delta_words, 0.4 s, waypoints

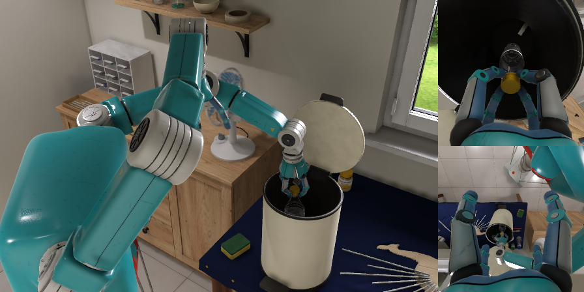R -68 532 857, 0 100 0, -15 0 99, 126, tips 0 -73 123, 72 0 123, 0 72 123, -72 0 123. L 212 926 1105, 10 100 0, -72 7 -69, 32, tips 0 22 123, 22 0 124, 0 -23 123, -22 0 123. Camera 2023, -2 56 83, 100 3 0

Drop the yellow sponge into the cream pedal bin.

R right 0 L left 28 up 55 near 7 cw 1 tipleft 1 open 72t500539500i538500500m500461500r461500501
